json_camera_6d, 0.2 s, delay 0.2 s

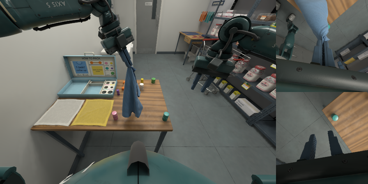R 260 -19 396, -5 76 65, -91 -30 28, 28. L -41 -124 405, 37 69 62, 76 -61 22, 2. Base. Head 0 42. Camera 610, 0 -74 -67
{"right": {"position": [0.260, -0.019, 0.396], "rotation": [-0.412, 0.577, -0.705, -0.910, -0.303, 0.284], "gripper": 0.028}, "left": {"position": [-0.041, -0.124, 0.405], "rotation": [-0.534, -0.391, 0.749, 0.760, -0.611, 0.222], "gripper": 0.002}, "base": [0.000, 0.000, 0.000], "head": [0.002, 0.732]}

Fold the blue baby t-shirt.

{"right": {"position": [0.258, -0.019, 0.397], "rotation": [-0.428, 0.565, -0.706, -0.902, -0.322, 0.289], "gripper": 0.028}, "left": {"position": [-0.041, -0.124, 0.405], "rotation": [-0.534, -0.391, 0.749, 0.759, -0.611, 0.223], "gripper": 0.005}, "base": [0.000, 0.000, 0.000], "head": [0.002, 0.732]}
